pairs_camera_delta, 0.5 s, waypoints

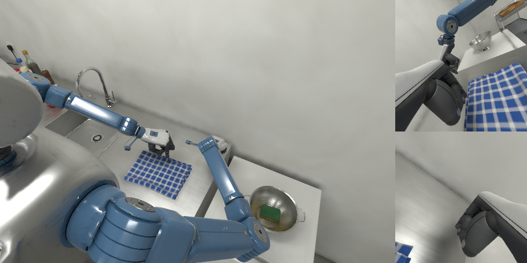R 79 142 1309, -4 66 75, 45 -66 60, 0, tips 30 62 114, 24 68 177, 9 62 106, -14 57 94, -31 55 85. L -172 134 1249, 26 68 69, -97 17 19, 0, tips 30 -62 114, 25 -66 176, 9 -62 105, -15 -58 94, -31 -55 85. Camera 1149, 3 -69 -72

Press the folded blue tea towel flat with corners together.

R: position x=-66 y=+36 z=-38 rotation rx=+3.3 ry=-5.4 rz=+4.8 thumb thumb_x=+0 thumb_y=+1 thumb_z=+0 index index_x=+0 index_y=+0 index_z=+0 middle middle_x=+0 middle_y=+0 middle_z=+1 ring ring_x=+0 ring_y=+0 ring_z=+0 little little_x=+0 little_y=+0 little_z=+0 | L: position x=+43 y=+19 z=+17 rotation rx=-2.2 ry=+20.3 rz=+8.2 grip=+1 thumb thumb_x=+0 thumb_y=+0 thumb_z=+0 index index_x=+0 index_y=-1 index_z=+1 middle middle_x=+0 middle_y=+0 middle_z=+0 ring ring_x=+0 ring_y=+0 ring_z=+0 little little_x=+0 little_y=+0 little_z=+0
